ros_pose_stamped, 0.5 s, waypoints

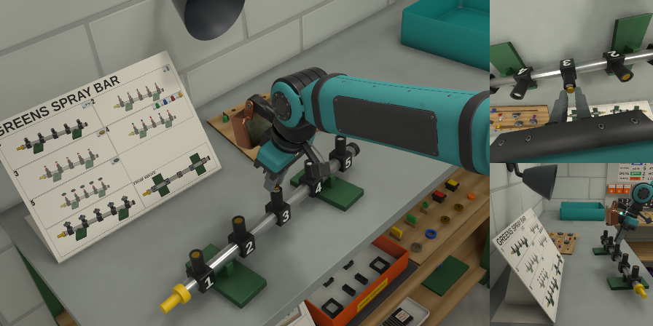R 553 77 130, 33 12 -94, -34 94 0, 15. Base. Camera -133 447 782, 72 -33 -61, -49 -87 -10
pose: {position: {x: 0.5528, y: 0.0772, z: 0.1303}, orientation: {x: -0.172, y: 0.969, z: 0.029, w: 0.176}}
gripper: {position: 0.0148}
base: {forward: 0.0000, left: 0.0000, turn_left: 0.000}

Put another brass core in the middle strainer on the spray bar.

pose: {position: {x: 0.5525, y: 0.0763, z: 0.1264}, orientation: {x: -0.172, y: 0.969, z: 0.028, w: 0.176}}
gripper: {position: 0.0128}
base: {forward: -0.0001, left: 0.0001, turn_left: 0.000}
